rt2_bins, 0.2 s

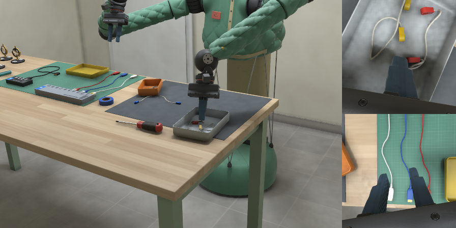R 783 -201 203, 40 14 -91, 32 -95 -1, 32. L 965 444 28, 42 20 -89, 42 -91 0, 0. Camera 2105 1287 644, -69 -60 -39, -64 77 -4

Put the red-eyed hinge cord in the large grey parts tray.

0 128 128 128 128 128 128 182 127 128 128 128 128 128 216
